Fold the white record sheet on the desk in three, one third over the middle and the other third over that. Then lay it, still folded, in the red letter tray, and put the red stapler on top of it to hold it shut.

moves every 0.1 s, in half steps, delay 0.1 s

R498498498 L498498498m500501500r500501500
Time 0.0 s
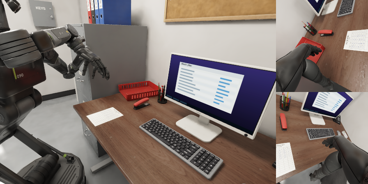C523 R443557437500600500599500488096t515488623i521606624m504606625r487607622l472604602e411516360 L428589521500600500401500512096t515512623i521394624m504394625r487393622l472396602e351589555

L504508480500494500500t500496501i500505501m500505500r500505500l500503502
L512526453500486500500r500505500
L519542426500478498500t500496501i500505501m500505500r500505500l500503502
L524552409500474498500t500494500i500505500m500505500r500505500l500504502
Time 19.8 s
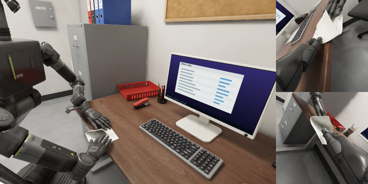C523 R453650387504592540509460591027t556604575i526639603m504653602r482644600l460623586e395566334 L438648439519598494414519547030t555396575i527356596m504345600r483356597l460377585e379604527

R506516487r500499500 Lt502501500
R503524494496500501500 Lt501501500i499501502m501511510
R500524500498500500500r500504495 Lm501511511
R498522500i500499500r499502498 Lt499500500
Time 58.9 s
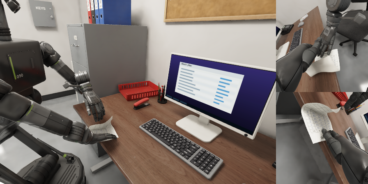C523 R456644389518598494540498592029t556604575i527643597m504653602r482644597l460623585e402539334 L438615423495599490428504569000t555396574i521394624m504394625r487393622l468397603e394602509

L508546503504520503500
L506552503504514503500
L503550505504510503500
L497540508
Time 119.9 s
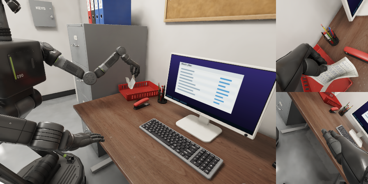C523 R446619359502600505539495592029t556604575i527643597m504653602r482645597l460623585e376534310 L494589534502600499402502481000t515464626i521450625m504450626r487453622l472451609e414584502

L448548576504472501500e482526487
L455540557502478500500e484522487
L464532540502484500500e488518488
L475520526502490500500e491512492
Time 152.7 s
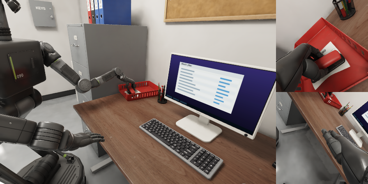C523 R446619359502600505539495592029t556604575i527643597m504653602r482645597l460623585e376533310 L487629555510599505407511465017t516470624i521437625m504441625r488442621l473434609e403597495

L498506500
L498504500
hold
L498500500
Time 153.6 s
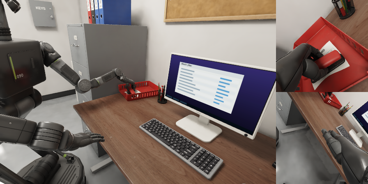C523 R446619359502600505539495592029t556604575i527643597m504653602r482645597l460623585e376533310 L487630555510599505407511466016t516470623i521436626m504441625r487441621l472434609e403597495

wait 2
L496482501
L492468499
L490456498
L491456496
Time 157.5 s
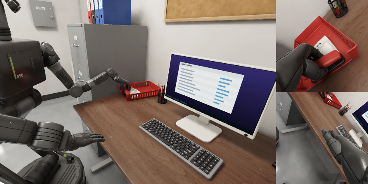C523 R446619359502600505539495592029t556604575i527643597m504653602r482645597l460623585e376533310 L476629549510599505407511465016t517470623i521436626m504441625r487441621l472434609e384609504

L491496492e486506508
L488496490e482506509
L488496490e482506509
Le489504506
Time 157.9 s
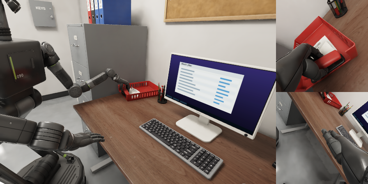C523 R446619359502600505539495592029t556604575i527643597m504653602r482645597l460623585e376533310 L474629547510599505407511466016t517470623i521436626m504441625r487441621l472433609e381610506

L494498497
hold
hold
hold
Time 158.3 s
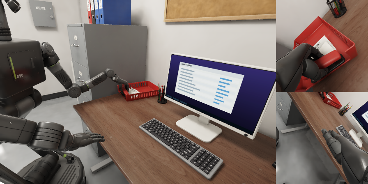C523 R447619359502600505539495592029t556604575i527643597m504653602r482645597l460623585e376534310 L473629547510599505407511465016t517470623i521436626m504441625r487441621l472433609e380611506

hold
Lt500477492i499515495l501501500
L498496498
hold
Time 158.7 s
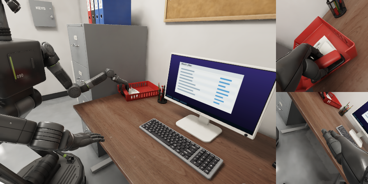C523 R446619359502600505539495592029t556604575i527643597m504653602r482645597l460623585e376534310 L473629547510599505407511466016t516470623i521436626m504441625r487441621l473433609e380611506

hold
hold
L492496490500498500500e487504506
L482496476500496500500e472510509
L472498463500492500500e460514507
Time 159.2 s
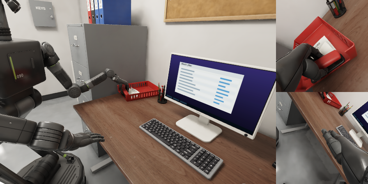C523 R447619359502600505539495592029t556604575i527643597m504653602r482645597l460623585e376533310 L473629545510599505407511465016t516470623i520436625m504441625r487441621l473433609e378611507

L466498453498490500500e457516501
L465498447498490500500e456514496
L465498445498490500500e458512497
L469496446500490500500t501477492l499501500e464510500
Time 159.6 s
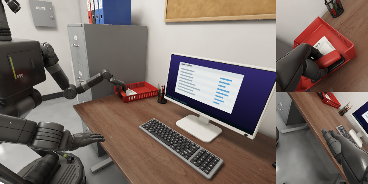C523 R446619359502600505539495592029t556604575i527643597m504653602r482645597l460623585e376533310 L467629536510599505410511459016t516470623i520436625m504441625r487441621l473433609e369614507

L469496446500490500500e467508500
L469496444500490500500e469508501
L469498444500490500500e473504501
L471498444500490502500e477504504
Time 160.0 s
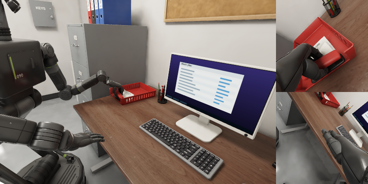C523 R446619359502600505539495592029t556604575i527643597m504653602r482645597l460623585e376534310 L461629525510599506413512453016t516469623i520436625m504441625r487441621l472434609e362616507

L471498444498490502500e481502505
L473496444498490500500e485502503
L474498442498490500500e487502502
L478498443500490500500e495500503
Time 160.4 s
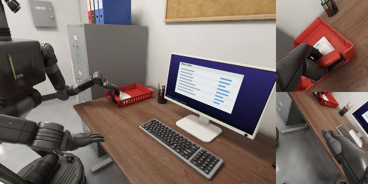C523 R446619359502600505539495592029t556604575i527643597m504653602r482645597l460623585e376534310 L455629514509599507416511447016t516469623i520436625m504441625r487441621l472434609e359616507

L478498443500490502500l500502500e500500502
L482498452500492502500e501500496
L486498463498494500500e502500498
L493496481e502500500
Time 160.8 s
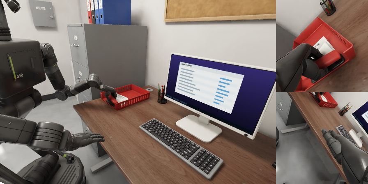C523 R446619359502600505539495592029t556604575i527643597m504653602r482645597l460623585e376533310 L451629503508599507420511441016t516469623i520436625m504441625r487441621l472434609e359616507

Le502500502
hold
hold
Ll501502500
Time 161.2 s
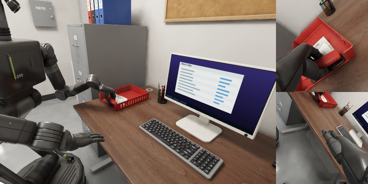C523 R446619359502600505539495592029t556604575i527643597m504653602r482645597l460623585e376533310 L451629502508599507420511441016t516469623i520436625m504441625r487441621l472434609e359616507

hold
L500498502
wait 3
L499478504
L501458504
L505436507
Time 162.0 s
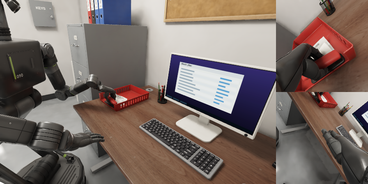C523 R446619359502600505539495592029t556604575i527643597m504653602r482645597l460623585e376534310 L451629502508599507420511441016t516470623i520437625m504441625r487441621l472434610e359616507

L503432505
L503428505
L501434504
L500458502
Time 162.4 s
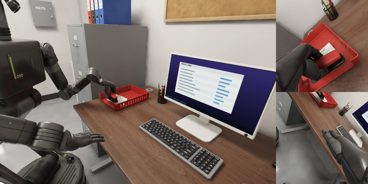C523 R446619359502600505539495592029t556604575i527643597m504653602r482645597l460623585e376533310 L452614503509599507420511441016t516470623i520437625m504441625r487441621l472434610e369614507

L498482502
hold
hold
hold
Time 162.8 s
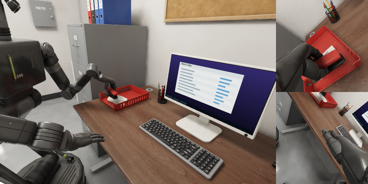C523 R446619359502600505539495592029t556604575i527643597m504653602r482645597l460623585e376533310 L452611503508599507420511441016t516470623i520436625m504441625r487441621l472434610e370614507

L503496505
L519494518502498500500
L545490543502496498500e530492489
L573488570503494496500e546490472
L586492588502494498500e556486459
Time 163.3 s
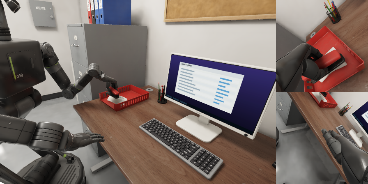C523 R446619359502600505539495592029t556604575i527643597m504653602r482645597l460623585e376533310 L458610508509599508421512439016t516470623i520436625m504441625r487441621l472434610e376613505

L583498594e562480460
L570506586500498500500e558478462
L551510566498500500500e544482467
L531508540498500500500e528486479
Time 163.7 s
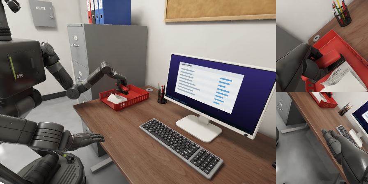C523 R447619359502600505539495592029t556604575i527643597m504653602r482645597l460623585e376534310 L472610523508599508423512438016t516470623i520436625m504441625r487441621l472434610e385609499

L513502519
hold
hold
hold
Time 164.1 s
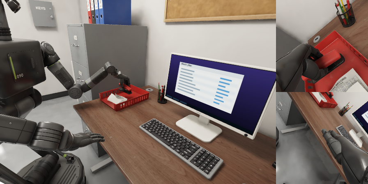C523 R446619359502600505539495592029t556604575i527643597m504653602r482645597l460623585e376533310 L476612529508599507423511438016t516470623i520436625m504441625r487441621l472434610e388608497

R489500539502500498500
R478504577502502498500
R471506607504502499500e518498511
R470504612505502497500e529496519
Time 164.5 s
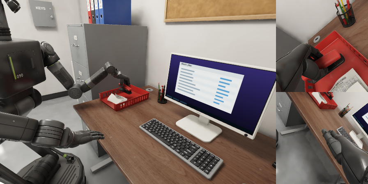C523 R444620368502600506539494592029t556604575i527643597m504653602r482645597l460623585e378533312 L476612528508599508423511438016t516470623i520436625m504441625r487441621l472434610e388608497

R469506614505502497500e540490527
R469506616505502497500e557476545
R469508616507502497500e565468556
R469504616507502497500
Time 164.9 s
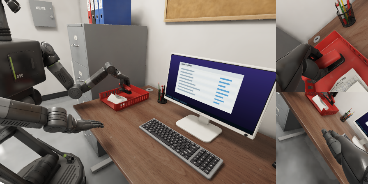C523 R439621388504600508541491591029t556604575i527643597m504653602r482645597l460623585e385530316 L476612529508599508423511438016t516470623i520436625m504441625r487441621l472434610e388608497

R467506614507502497500
R469506616 Lr500501500l500503499
R469506614505502497500
R469506614505502497500e562480619
